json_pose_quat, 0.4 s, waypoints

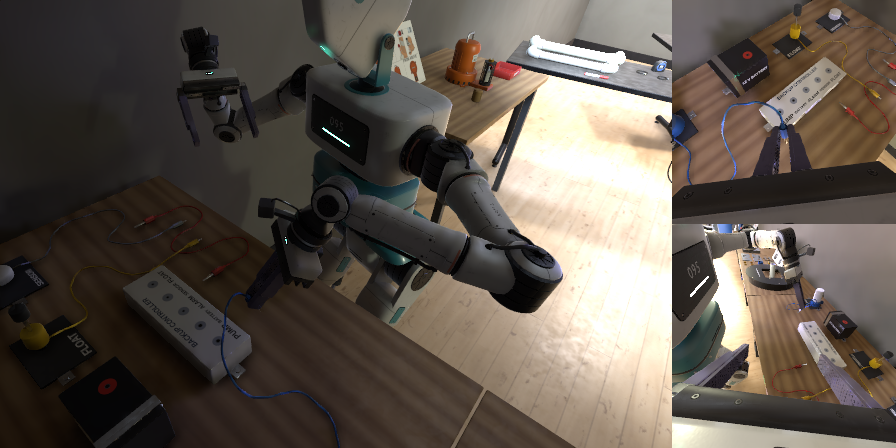R 335 -175 289, 15 80 -58, 99 -17 3, 128. L 475 197 167, 43 -27 -86, -37 -92 11, 14. Base. Camera 701 661 762, -51 -58 -63, -79 61 7
{"right": {"position": [0.335, -0.175, 0.289], "rotation": [0.287, -0.676, -0.578, -0.357], "gripper": 0.128}, "left": {"position": [0.475, 0.197, 0.167], "rotation": [0.099, 0.949, -0.169, 0.246], "gripper": 0.014}, "base": [0.000, 0.000, 0.000]}

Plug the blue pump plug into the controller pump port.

{"right": {"position": [0.335, -0.176, 0.289]}, "left": {"position": [0.523, 0.178, 0.151], "rotation": [0.114, 0.893, -0.217, 0.378], "gripper": 0.000}}
